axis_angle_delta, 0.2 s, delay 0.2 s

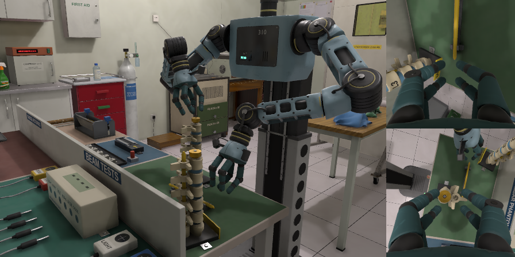R 408 -22 269, 0 39 -92, 97 24 10, 38, tips 19 -27 131, 19 27 131, -19 27 131, -19 -27 131. L 471 191 84, 50 1 -87, -86 -4 -50, 18, tips 19 17 130, 19 -17 130, -19 -17 130, -19 17 130. Base. Camera 1064 781 484, -61 -74 -26, -77 64 0

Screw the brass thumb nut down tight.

right position: 0.6 -0.1 -0.1; rotation: -0.25 -0.11 0.96 52.9; gripper: 3.9; thumb: 0.0 0.0 0.0; index: 0.0 0.1 0.0; middle: 0.0 0.1 0.0; ring: 0.0 0.0 0.0
left position: 0.0 0.1 -0.5; rotation: -0.94 0.33 -0.05 0.1; gripper: 1.9; thumb: 0.0 0.0 0.1; index: 0.0 -0.1 0.1; middle: 0.0 -0.1 0.1; ring: 0.0 0.1 0.1
base: 0.0 0.0 0.0
